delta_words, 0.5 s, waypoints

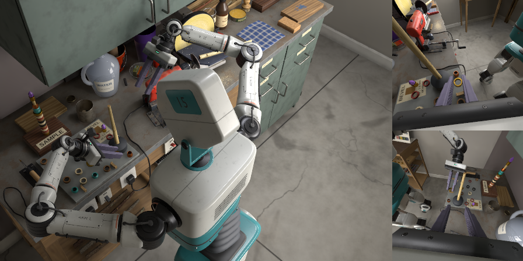R -178 1179 1160, -46 74 -48, -73 0 69, 44. L -281 1349 972, 56 71 42, 60 0 -80, 25. Base. Camera 1436, 2 78 63, 100 -2 0

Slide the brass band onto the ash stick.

R right 0 L left 18 up 197 away 32 ccw 4 close 25 B500500500
